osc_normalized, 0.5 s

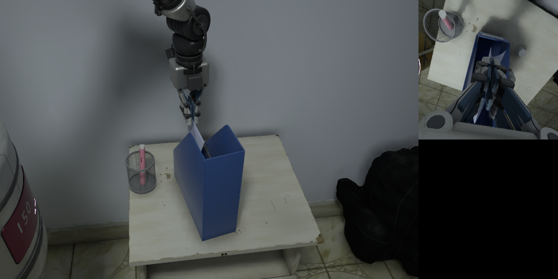R 480 355 247, 1 0 -100, 98 20 1, 2. Camera 389 -463 872, 13 75 -65, 99 -15 3

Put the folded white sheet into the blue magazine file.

[0.136, 0.034, -0.555, 0.067, -0.319, -0.004, 1.00]
